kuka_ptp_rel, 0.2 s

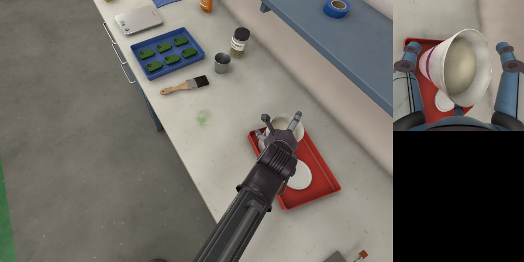R joints 67 150 174 0 -41 60, 417 -876 999, 29 -69 -66, -67 -64 38, 142, tips 0 -83 146, 71 41 146, -71 41 147. Torso joints 681. Camera 321 -469 1607, 37 -23 -90, -49 -87 2

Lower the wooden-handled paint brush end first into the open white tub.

PTP_REL {A1 0.07, A2 -20.9, A3 -21.2, A4 0.11, A5 4.05, A6 -0.13}
